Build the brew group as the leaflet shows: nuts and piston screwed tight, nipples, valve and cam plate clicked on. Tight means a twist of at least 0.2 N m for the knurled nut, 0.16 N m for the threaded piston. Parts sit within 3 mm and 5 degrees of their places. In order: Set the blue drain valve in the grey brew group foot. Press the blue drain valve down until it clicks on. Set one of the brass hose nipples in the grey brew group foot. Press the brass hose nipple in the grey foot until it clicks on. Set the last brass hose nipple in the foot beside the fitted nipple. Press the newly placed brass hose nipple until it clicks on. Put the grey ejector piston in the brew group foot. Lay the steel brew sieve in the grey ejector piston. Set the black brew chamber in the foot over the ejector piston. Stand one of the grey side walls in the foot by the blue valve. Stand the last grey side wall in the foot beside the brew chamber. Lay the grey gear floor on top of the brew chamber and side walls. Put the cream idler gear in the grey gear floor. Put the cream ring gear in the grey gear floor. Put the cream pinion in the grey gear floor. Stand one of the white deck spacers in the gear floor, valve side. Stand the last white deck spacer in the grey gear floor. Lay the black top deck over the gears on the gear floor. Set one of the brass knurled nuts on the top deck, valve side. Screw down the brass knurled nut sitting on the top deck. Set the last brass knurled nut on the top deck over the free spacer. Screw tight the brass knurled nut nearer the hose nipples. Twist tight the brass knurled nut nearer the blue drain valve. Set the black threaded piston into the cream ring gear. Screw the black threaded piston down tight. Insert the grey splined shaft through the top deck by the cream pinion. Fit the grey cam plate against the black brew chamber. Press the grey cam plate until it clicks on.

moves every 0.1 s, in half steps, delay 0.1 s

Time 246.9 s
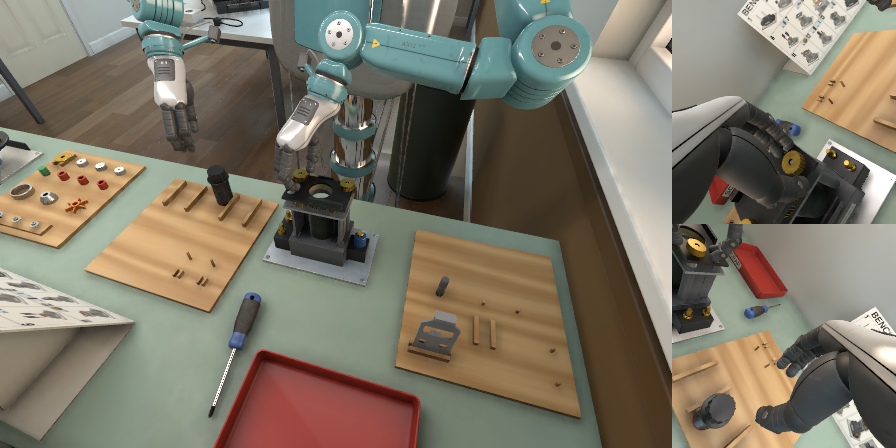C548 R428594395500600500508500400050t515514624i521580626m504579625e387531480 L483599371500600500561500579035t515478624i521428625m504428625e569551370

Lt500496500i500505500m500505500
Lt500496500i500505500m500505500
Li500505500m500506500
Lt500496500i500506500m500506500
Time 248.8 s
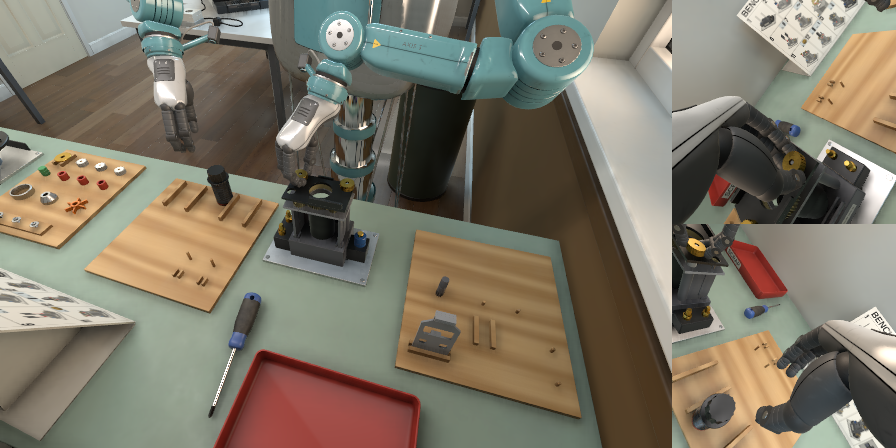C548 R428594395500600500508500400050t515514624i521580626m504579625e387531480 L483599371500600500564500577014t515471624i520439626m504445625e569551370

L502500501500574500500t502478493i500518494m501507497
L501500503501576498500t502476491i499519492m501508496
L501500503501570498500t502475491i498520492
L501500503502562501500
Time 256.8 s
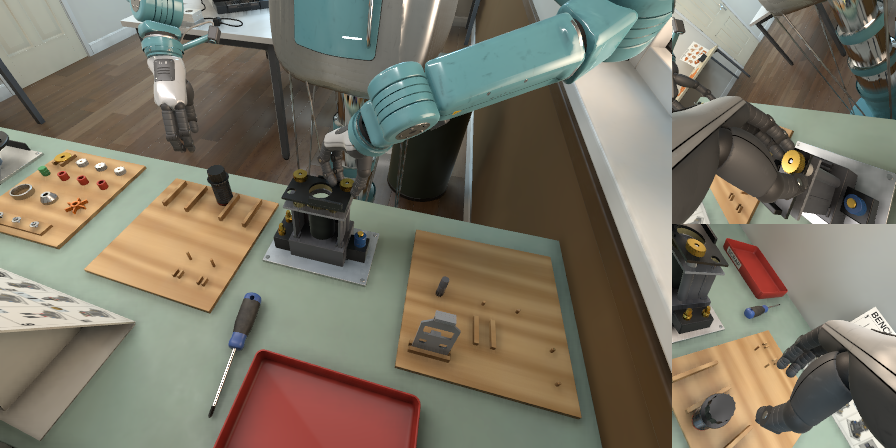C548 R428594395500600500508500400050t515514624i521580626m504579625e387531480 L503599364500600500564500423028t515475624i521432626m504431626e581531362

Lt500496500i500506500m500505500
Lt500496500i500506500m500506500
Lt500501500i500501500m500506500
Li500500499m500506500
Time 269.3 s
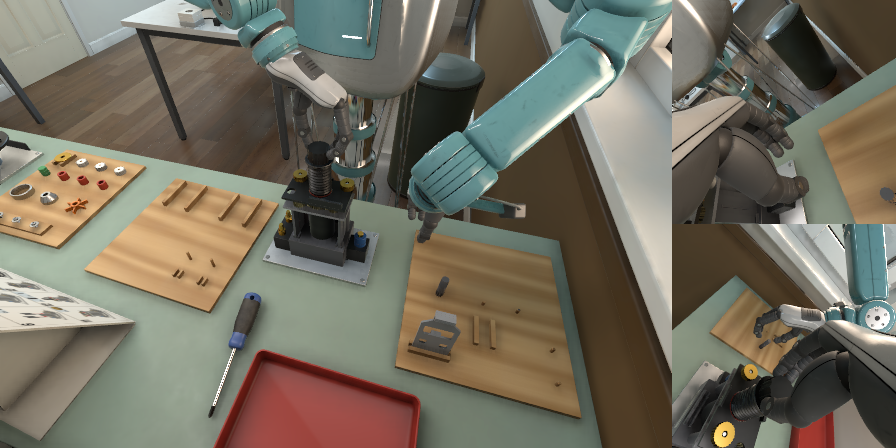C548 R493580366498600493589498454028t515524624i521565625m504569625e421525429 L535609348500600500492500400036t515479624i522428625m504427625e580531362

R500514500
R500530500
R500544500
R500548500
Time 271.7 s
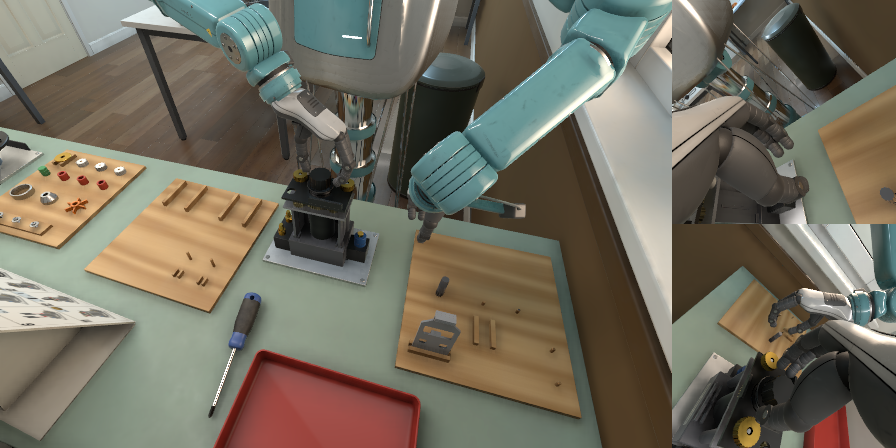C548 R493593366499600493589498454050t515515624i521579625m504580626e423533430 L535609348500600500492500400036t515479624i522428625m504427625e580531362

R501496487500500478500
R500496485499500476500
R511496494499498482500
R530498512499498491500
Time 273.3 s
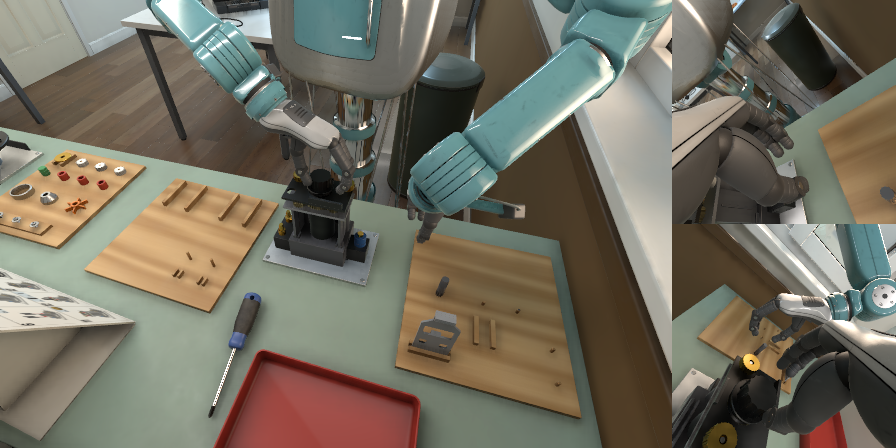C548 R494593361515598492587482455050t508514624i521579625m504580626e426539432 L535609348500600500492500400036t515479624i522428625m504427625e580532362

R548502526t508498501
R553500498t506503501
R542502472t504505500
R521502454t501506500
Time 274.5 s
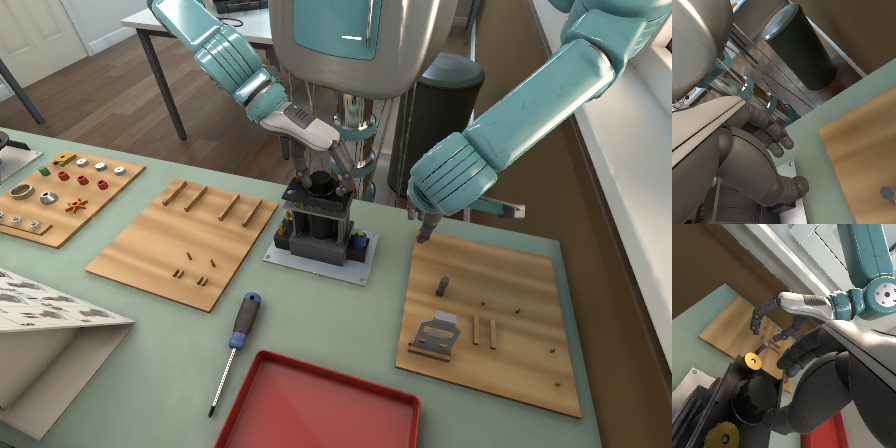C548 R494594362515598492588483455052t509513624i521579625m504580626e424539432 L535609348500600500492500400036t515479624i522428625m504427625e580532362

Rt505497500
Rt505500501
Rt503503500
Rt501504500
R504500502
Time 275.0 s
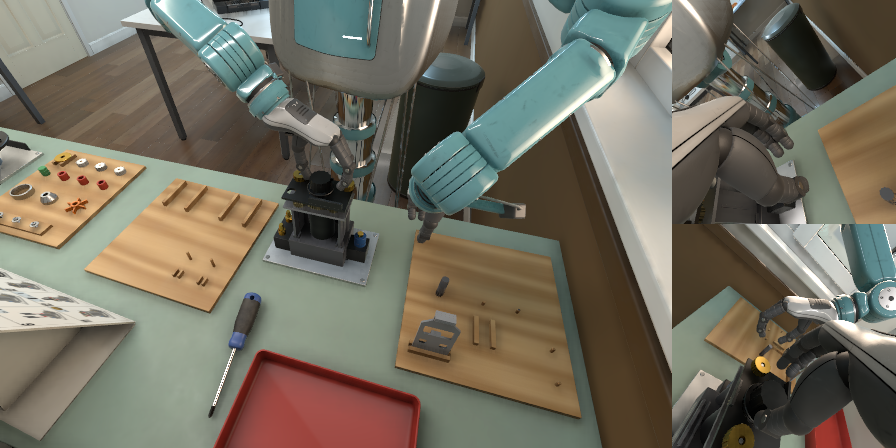C548 R494594363516598492587483455053t515511624i521579625m504580626e424539433 L535609348500600500492500400036t515479624i522428625m504427625e580532362

R519498512t500503500
R537496519
R549498507t501505500
R552498484t501507500
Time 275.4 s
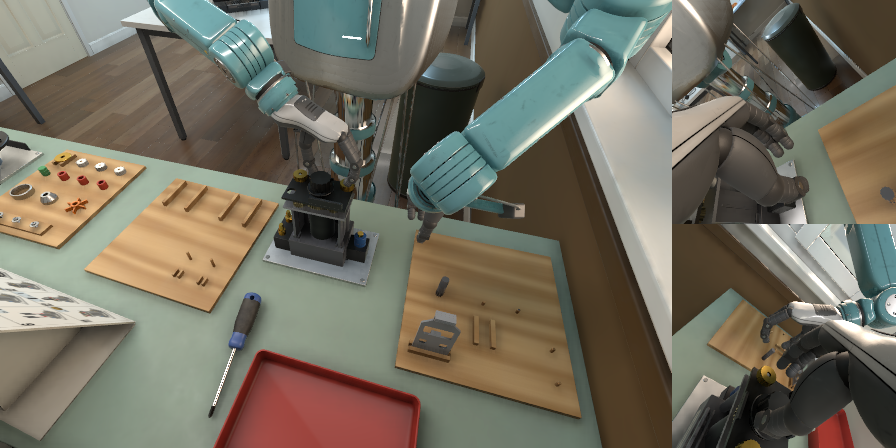C548 R498594366515599492588483455055t515510624i521579625m504580626e424539433 L535609348500600500492500400036t515479624i522428625m504427625e580532362

R533500462
R510500448t498507500
R481502451t495504500
R460504466t495500500
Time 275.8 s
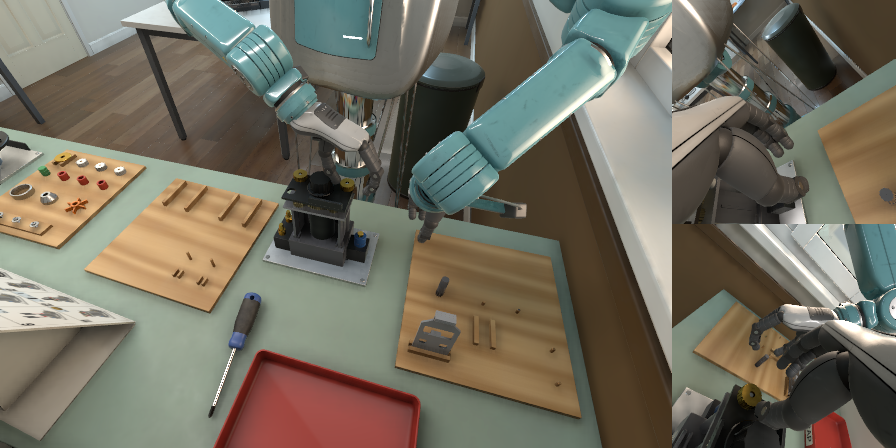C548 R504593358515599493587483455046t518519624i521579625m504580626e433539428 L535609348500600500492500400036t515479624i522428625m504427625e580532362

R449504492t496497500
R450502516t498494501
R469502539t500492501e445498523
R492502551t502492501
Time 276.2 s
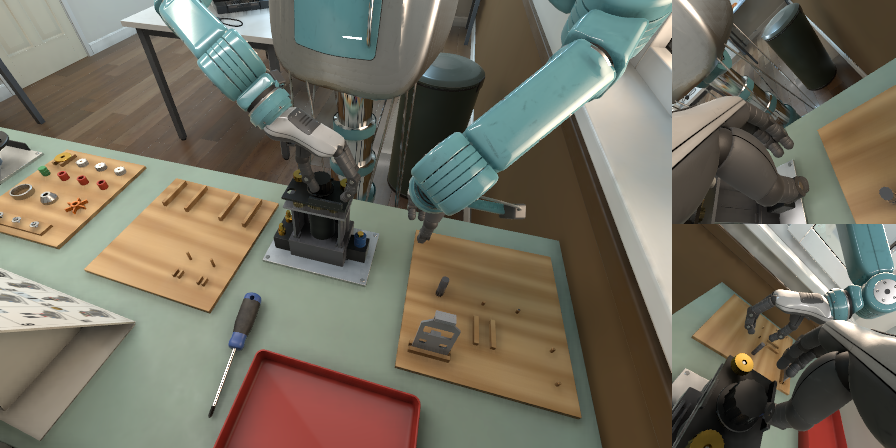C548 R494594357516598492587483455045t511520624i521579625m504580626e431539430 L535609348500600500492500400036t515479624i522428625m504427625e580532362

R519502549t505493500
R541500536t507497500
R552500510t507501500
R552500484t505504500
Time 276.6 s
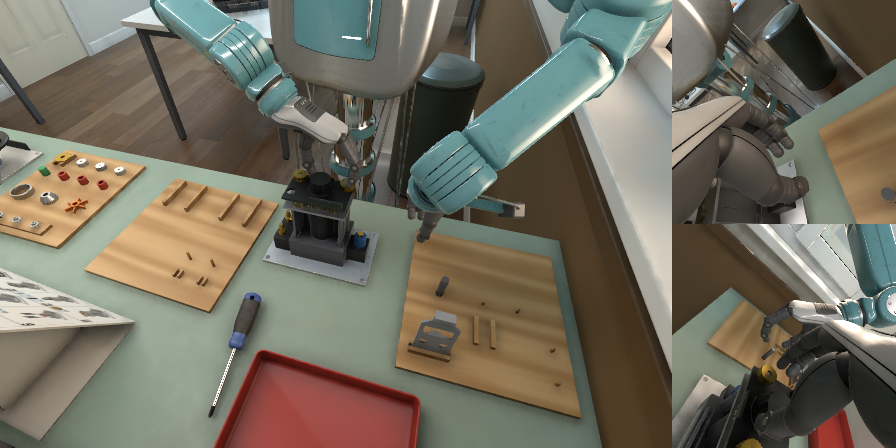C548 R498594365515599492588483455056t514508624i521579625m504580626e424539433 L535609349500600500492500400036t515479624i522428625m504427625e580532362

R535500462t502506500
R511500451t499507500
R482500454t495507500
R458504466t492503500
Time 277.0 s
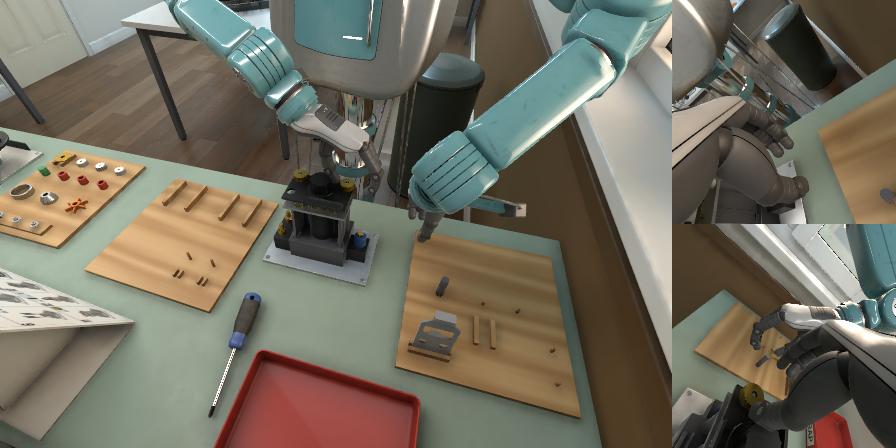C548 R504594358516598493587483455049t523516624i521579625m504580626e433539428 L535609349500600500492500400036t515479624i522428625m504427625e580532362

R446504489t491498500
R445504514t493494500
R457504541t496490501e441498528
R477504556502498501500t501495501i500497500m500497499e443496529
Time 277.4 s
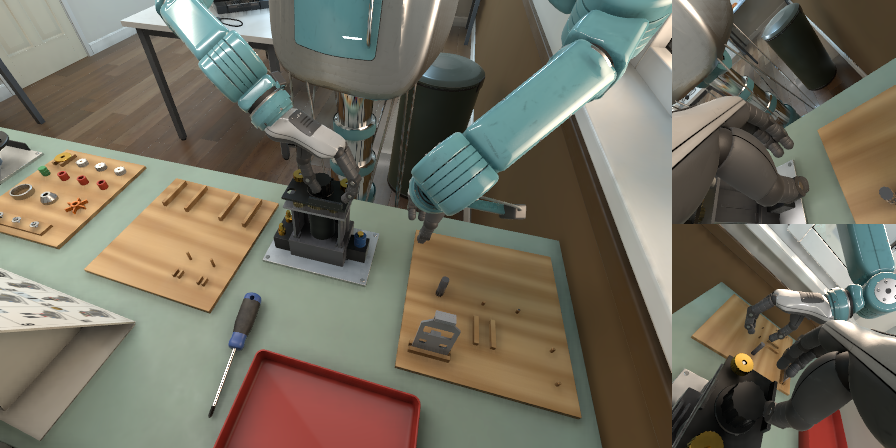C548 R494594357516598492587483455044t511521623i521579625m504580626e431540430 L535609348500600500492500400036t515479624i522428625m504427625e580532361

R494502541500488504500t505503500i500498500m500498499
R498504514502474512500t505515498i500493499m500496499
R498506499503450519500t504523495i500488498m500494499
R499506497504434521500t503523495i500487498m500493499
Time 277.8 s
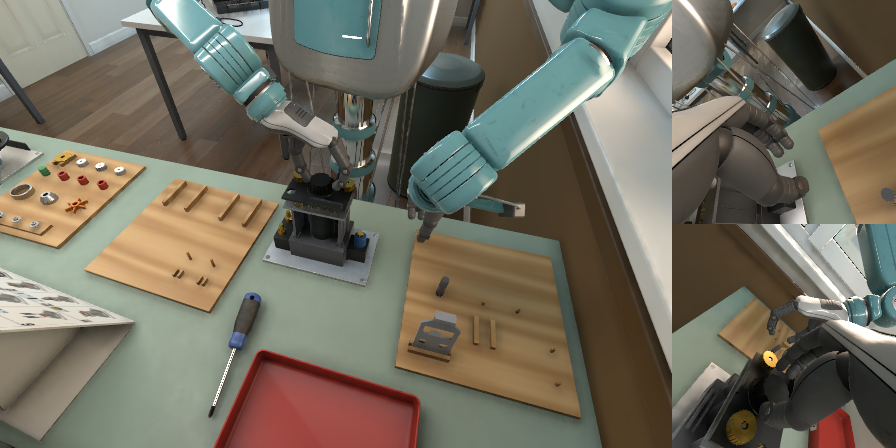C548 R492595364510599495594489467039t515522624i521574625m504576625e425539432 L535609349500600500492500400036t515479624i522428625m504427625e580532362

R504504500506442517500t499494501i500504501m500500501
R504502500506460511500t498494501i500503501m500500501
R504502500504478506500m500497501
hold
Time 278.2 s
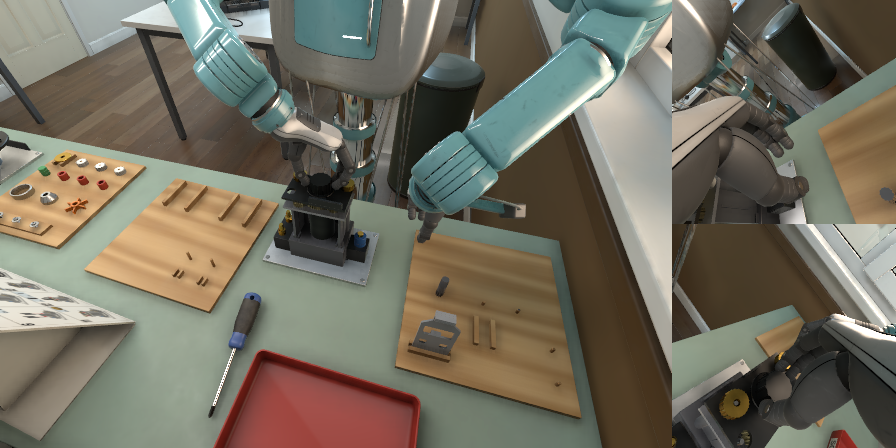C548 R492596364501600500600499503038t516521624i521574625m504573625e440535424 L535609348500600500492500400036t515479624i522428625m504427625e580532362

Rm500495500
Rm500495500
Rm500495500
Rt500506499i500497499m500499499
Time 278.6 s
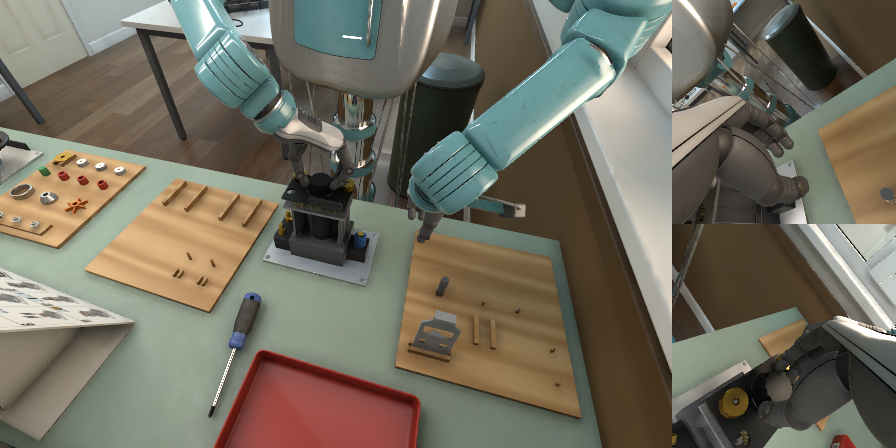C548 R492596364500600501600500504036t515520624i521574625m504568626e443534424 L535609348500600500492500400036t515479624i522428625m504427625e580532362

Rt501516497i500490498m500496498
Rt502524494i499485497m500494497
Rt501514497i500493499m500494498
Rt501514497i499493499m500493498
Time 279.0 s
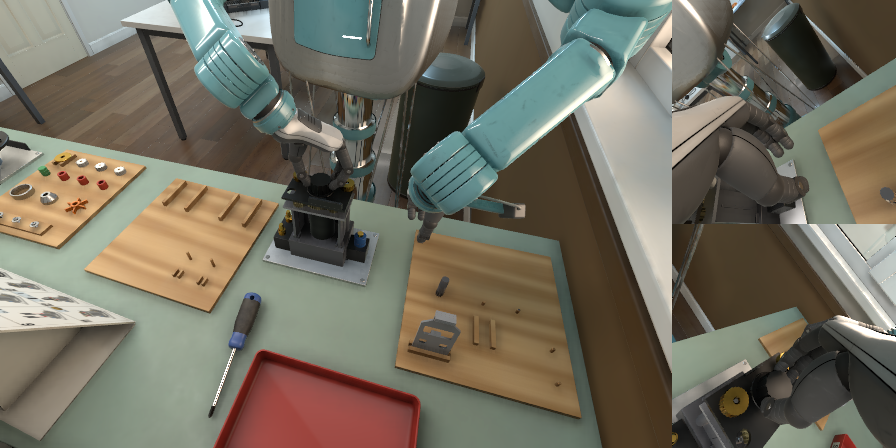C548 R492596364500600501600500504029t515524624i521569625m504568625e442534424 L535609348500600500492500400036t515479624i522428625m504427625e580532362

Rt501515496i500492498
Rt501518496i499490498m501491498
hold
Rm501491497
R500500500500504500500
R500500500500520500500
R500500500500536500500
R500500500500544500500e448502518
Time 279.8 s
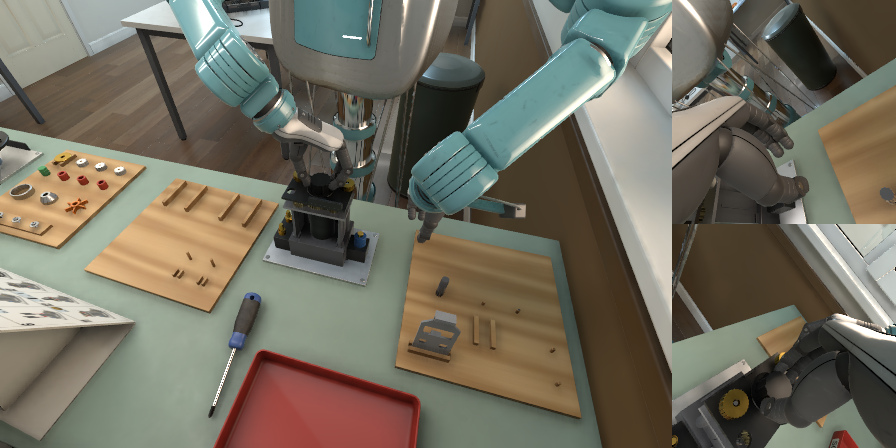C548 R492596364500600501600500498029t515524624i521568625m504567626e440535424 L535609348500600500492500400036t515479624i522428625m504427625e580532362

R500500500500544500500
R500500500500542500500
R500500500500542500500t504521494i500489497m500490496
R500500500500544500500t506524493i500488497m500489496
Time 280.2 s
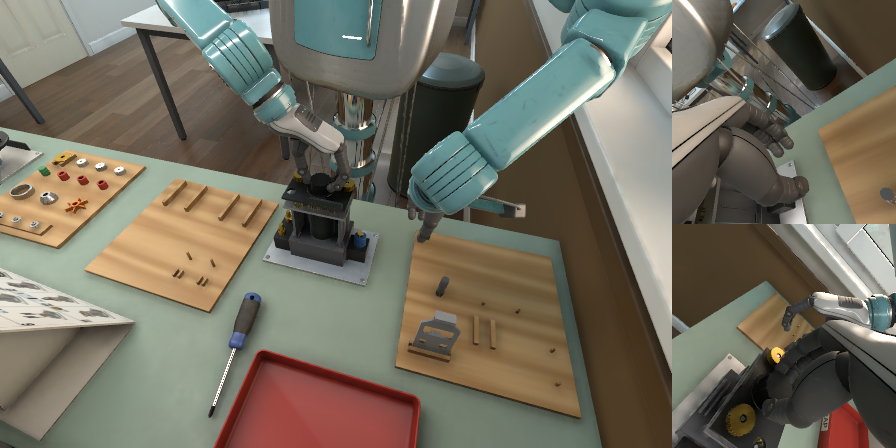C548 R492596364500600501595500468029t513524624i521568625m504567626e430535428 L535609348500600500492500400036t515479624i522428625m504427625e580532362

R499500497500544500500t507527492i499486496m500488496e474484507
R498500499500544500500
R498498499500542500500t508527492
R498498499501532498500t509526491
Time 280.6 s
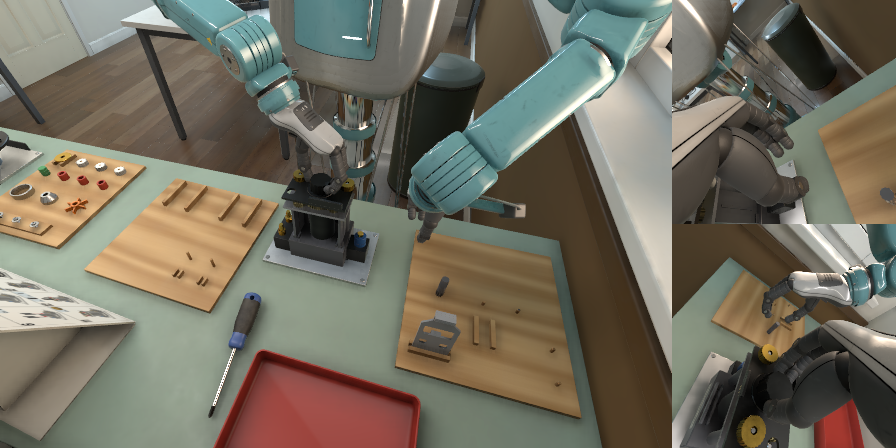C548 R492596364500600500580501440028t511524624i522567625m504568626e425532429 L535609348500600500492500400036t515479624i522428625m504427625e580532362

R500500500500496500500
Rt511526492m500487495
hold
hold
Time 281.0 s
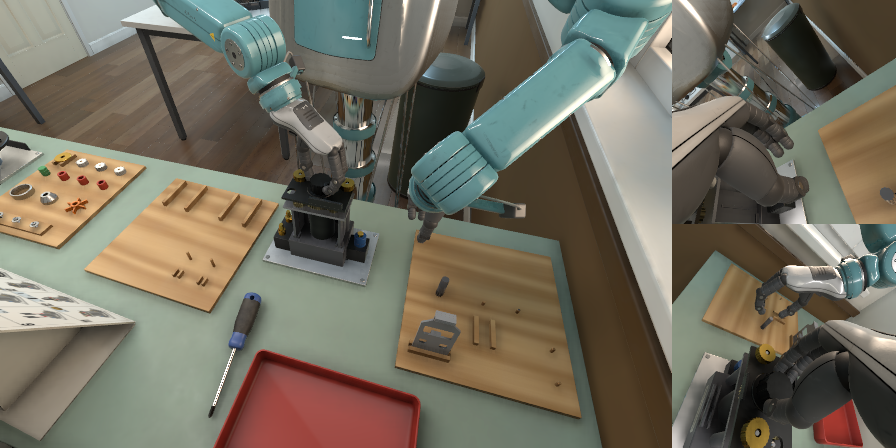C548 R492596364500600500577500436028t512525624i522568625m504568626e425532429 L535609348500600500492500400036t515479624i522428625m504427625e580532362

hold
Rt508523493i499488496m500490496
Rt504510498i499495499m500496499
Rt500499500i500501500m500501500
Rt500499500i500501500
R500500500500502500500t501499500i500502500m500502500
Rt501498500i500502500m500502500
Rt501496500i500504500m500505500
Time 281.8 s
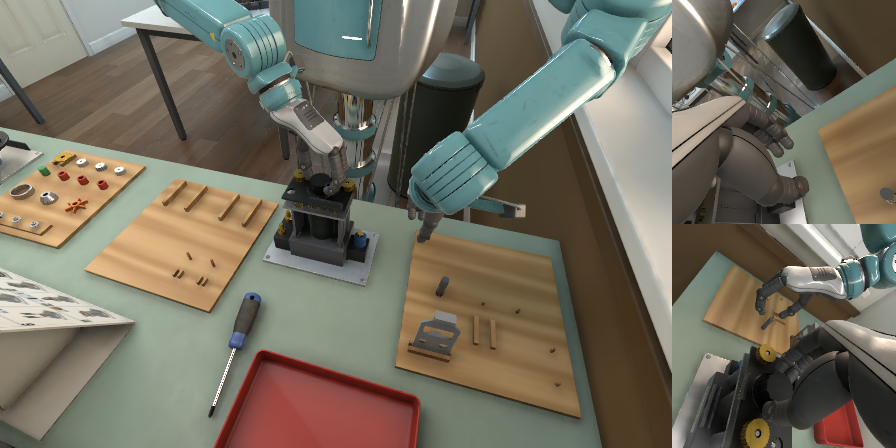C548 R492596364500600500577500436033t512522624i522570625m503570626e425532429 L535609348500600500492500400036t515479624i522428625m504427625e580532362

Rt502495500i500506500m500506499
Rt502497500i500504500
hold
Rt501500500m501500500
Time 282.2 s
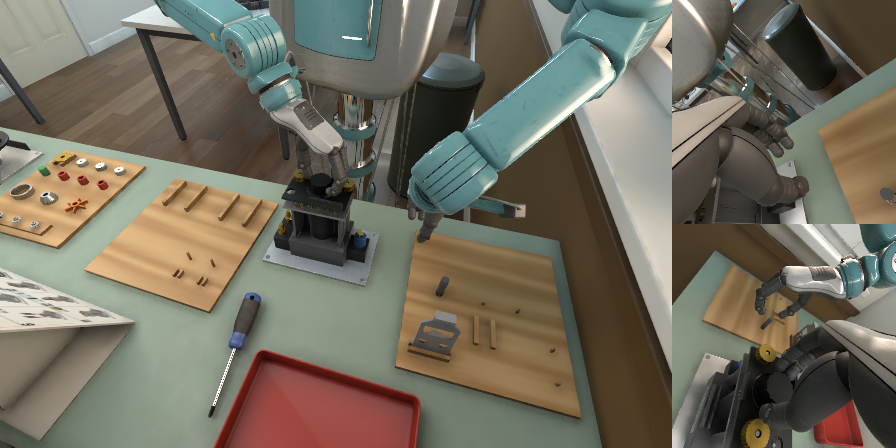C548 R492596364500600500577500436042t514518624i522575625m503575625e425532429 L535609348500600500492500400036t515479624i522428625m504427625e580532362

hold
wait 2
R500496500
R500484500i499500500
R497470501
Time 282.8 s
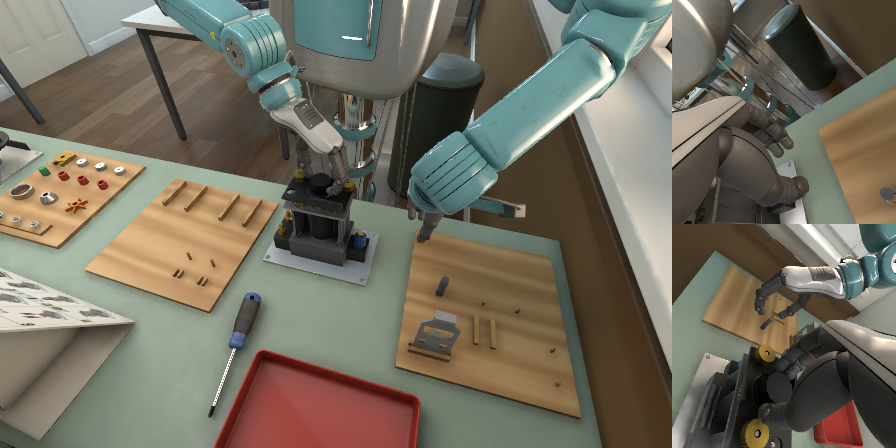C548 R492596364500600500577500436043t514518624i522575625m504575625e425532429 L535609348500600500492500400036t515479624i522428625m504427625e580532362

R487454512
R471446525
R444452547
R421468567
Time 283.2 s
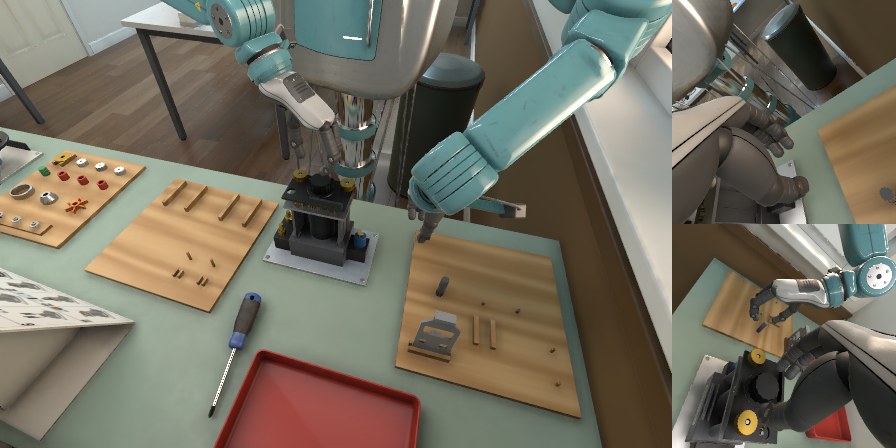C548 R488586368500600500577500436043t514518624i521575625m504575625e419527431 L535609348500600500492500400036t515479624i522428625m504427625e580532362

R408484577e409482575
R405496580e416486585
R405506580e426492593
R407514579e434496598
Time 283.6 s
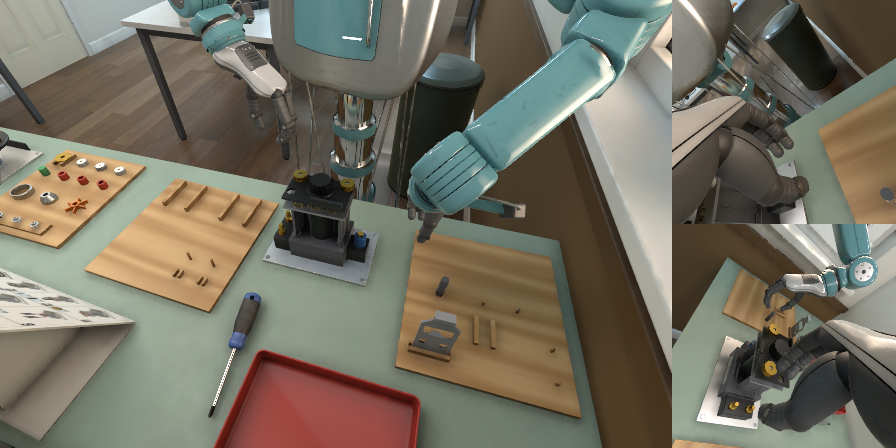C548 R468583384500600500577500436043t514518624i521575625m504575625e401523446 L535609348500600500492500400036t515479624i522428625m504427625e580532362

R414518573e446496595
R427522563
R450522542
R473522524
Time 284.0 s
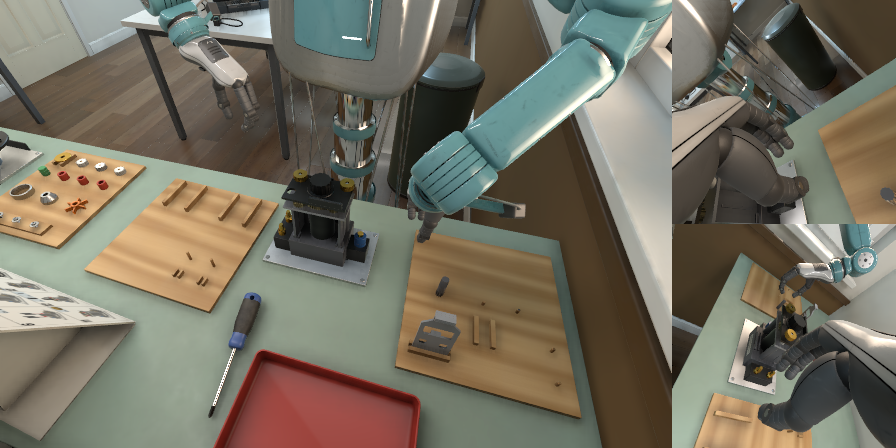C548 R451587398500600500577500436043t514518624i521575625m504575625e389523466 L535609348500600500492500400036t515479624i522428625m504427625e580532362

R488514508
R497506503
hold
R500500500
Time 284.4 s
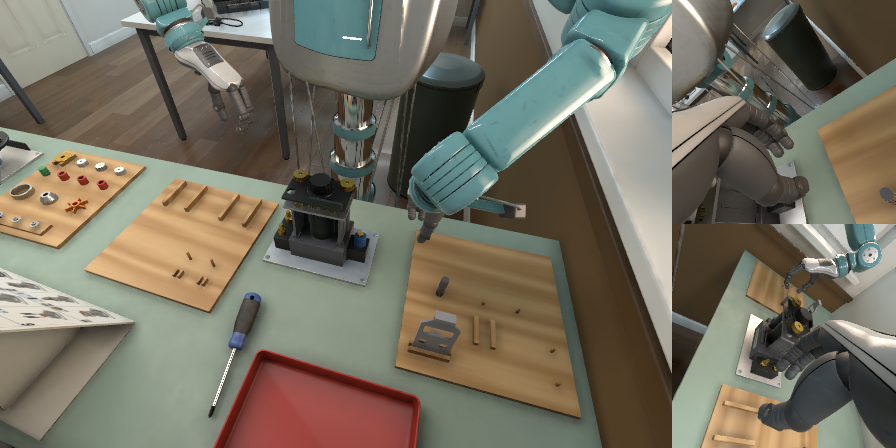C548 R449589400500600500577500436043t514518624i521575625m504575625e388524470 L535609348500600500492500400036t515479624i522428625m504427625e580532362

L500502500
R501510498e502526505 L500510500e504528506
R501526498e503560510 L500526500e508560512
R500542500e504584512 L502542501e507580514
R498552499e506588513 L500552500e504582512
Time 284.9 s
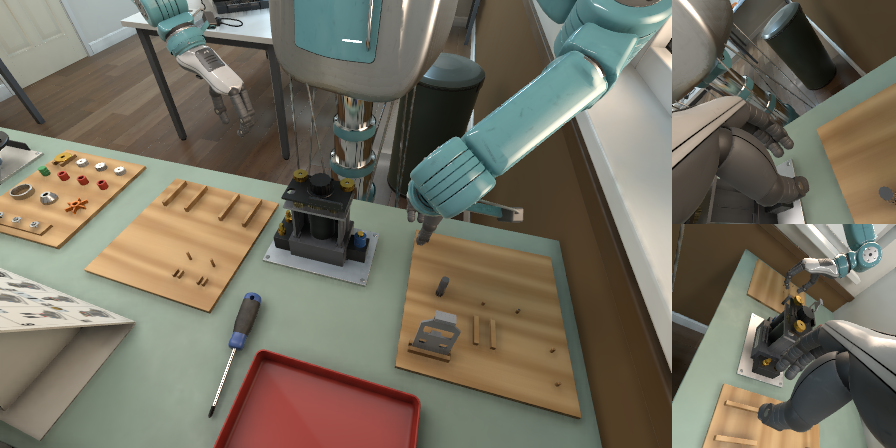C548 R449592400500600500577500436043t514518624i521575625m504575625e388530471 L535612348500600500492500400036t515479624i522428625m504427625e580538363

R498552499e504582510 L500552500e500576511
R500546500e504572506 L500546500e500566506
R500540500e502566505 L500540500e500562504
R500538500e502564505 L500538500500500500500e502560505
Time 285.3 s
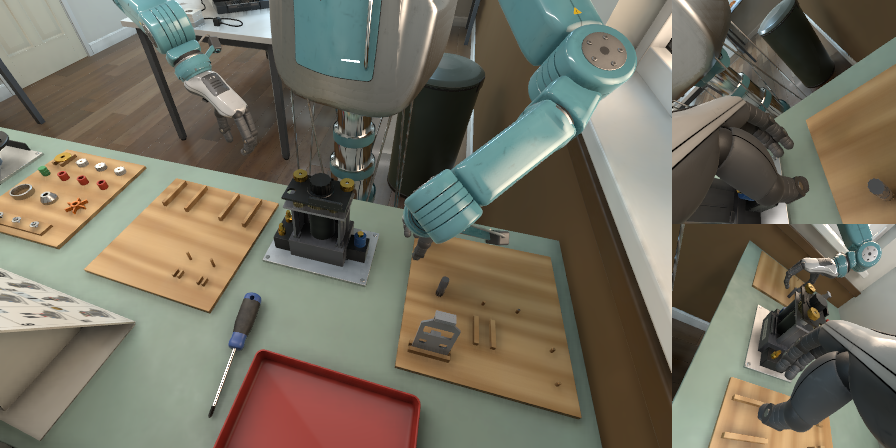C548 R449603400500600501577500436043t514518624i521575625m504575625e389547473 L535622348500600500492500400036t515479624i522428625m504427625e581554365

R500532500e502564505 L499534502e504558506
R500518500e503556503 L498520499e505550504
Re503532503 L500506500e503528503
Le501508503
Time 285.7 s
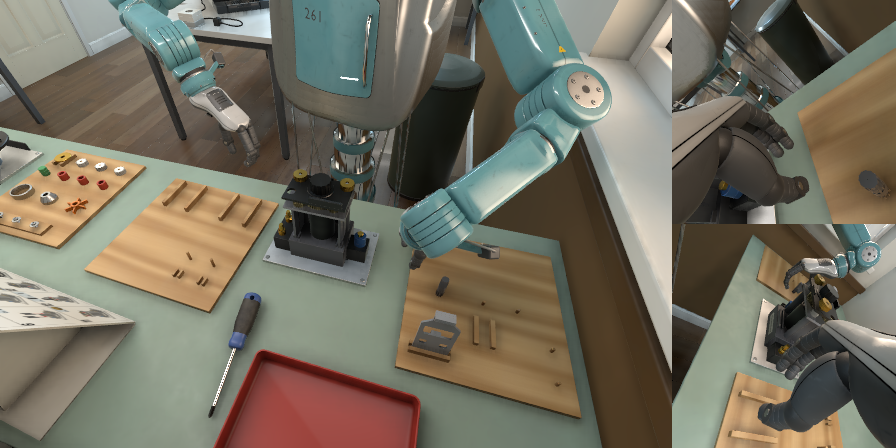C548 R449609400500600501577500436043t514518624i521575625m504575625e390560474 L535629348500600500492500400036t515479624i522428625m504427625e582566366

hold
L500502500
hold
Lt500501501i499498501m500501500
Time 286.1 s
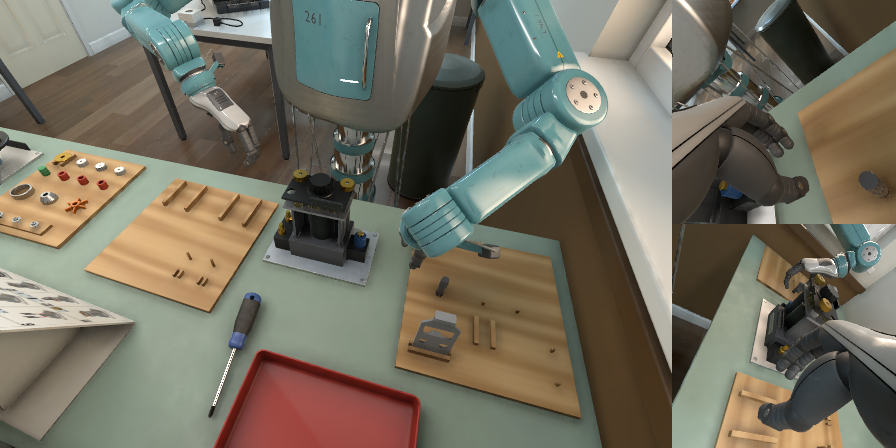C548 R449609400500600500577500436043t514518624i521575625m504575625e390561474 L535629349500600500492500400036t515479624i522428625m504427625e582567367

Lt500508502i499490502m500509496
Lt500519502i497478501m501521479
Lt500527499i495472498m502527461
Lt500525497i495477496m501518457
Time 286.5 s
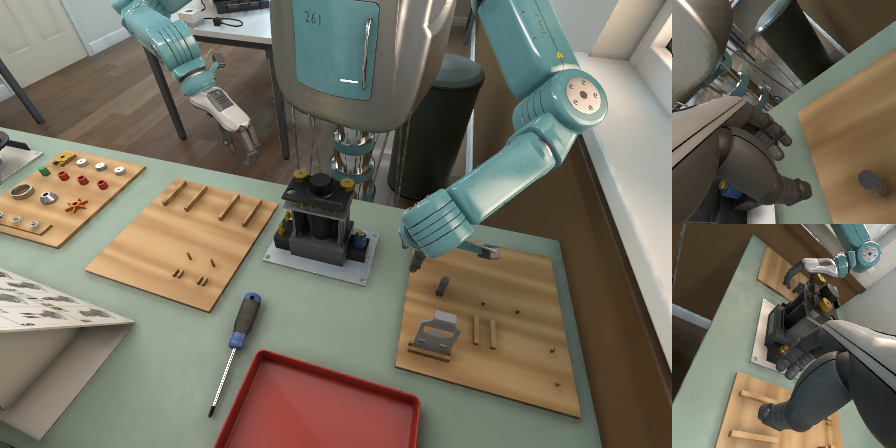C548 R449609400500600501577500436043t514518624i521575625m504575625e390561474 L535629348500600500492500400045t515488626i520417627m505439618e582567367

Li497488497m501507472
hold
Lm500500496
hold
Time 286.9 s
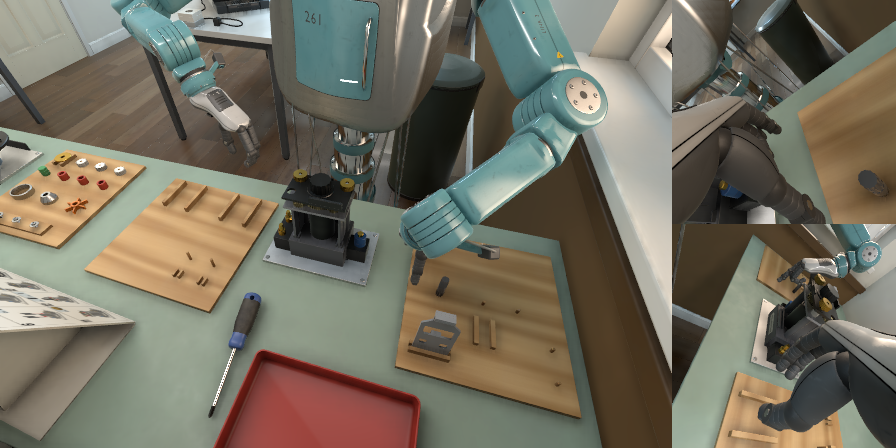C548 R449609400500600501577500436043t514518624i521575625m504575625e390561474 L535629348500600500492500400071t515512623i516395624m506457576e582567367

L503498497500494500500t500495501i499505501
L508492490500482500500t500489501i499511501
L518482477500462500500t500487501i500512501
L532468459500438500500t500487500i500513500
